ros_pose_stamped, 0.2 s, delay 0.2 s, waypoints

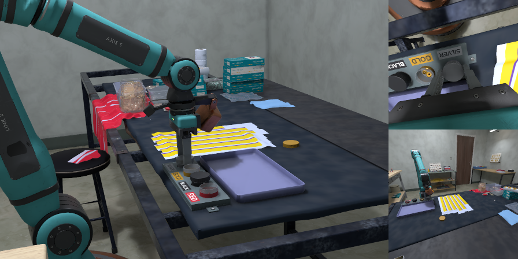R 401 16 40, 0 0 -100, 8 100 0, 46. Camera -7 -1170 464, 33 90 -27, 93 -36 -5
pose: {position: {x: 0.4006, y: 0.0160, z: 0.0402}, orientation: {x: -0.042, y: -0.999, z: 0.001, w: 0.001}}
gripper: {position: 0.0465}

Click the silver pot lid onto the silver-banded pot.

pose: {position: {x: 0.4006, y: 0.0160, z: 0.0402}, orientation: {x: -0.042, y: -0.999, z: -0.003, w: -0.002}}
gripper: {position: 0.0635}
